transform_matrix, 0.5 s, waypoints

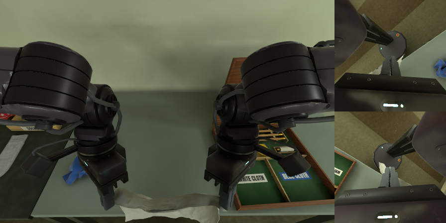R 231 -122 326, -45 0 -89, -60 74 30, 2. L 231 125 326, -43 0 -90, 63 71 -30, 3. Base. Head 0 46. Camera 136 0 691, 70 0 -72, 0 -100 0
right matrix: -0.664 -0.597 -0.450 0.231 -0.669 0.744 0.001 -0.122 0.334 0.302 -0.893 0.326; gripper: 0.002
left matrix: -0.641 0.633 -0.435 0.231 0.702 0.712 0.001 0.125 0.310 -0.305 -0.900 0.326; gripper: 0.003
base: 0.000 0.000 0.000
head: 0.001 0.798

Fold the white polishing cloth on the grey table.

right matrix: -0.673 -0.599 -0.435 0.245 -0.666 0.746 0.001 -0.122 0.324 0.290 -0.901 0.259; gripper: 0.000
left matrix: -0.643 0.635 -0.429 0.244 0.704 0.711 -0.002 0.123 0.303 -0.303 -0.903 0.258; gripper: 0.001
head: -0.001 0.798
